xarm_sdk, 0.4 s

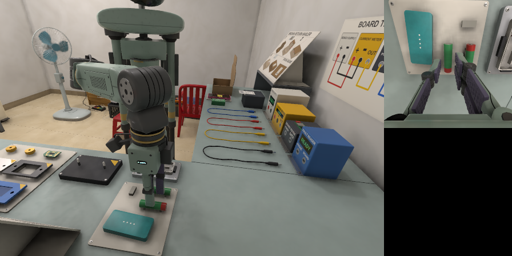R 847 9 905, 1 0 -100, -94 33 -1, 26. Base. Camera 1161 16 1241, -86 21 -47, 21 98 5
arm.set_servo_cartesian([847.5, 8.7, 904.5, -179.7, 0.2, -109.1])
arm.set_gripper_position(183)
base.move(0.0, 0.0, 0.0)

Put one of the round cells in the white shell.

arm.set_servo_cartesian([847.8, 8.4, 880.0, -179.7, 0.2, -109.1])
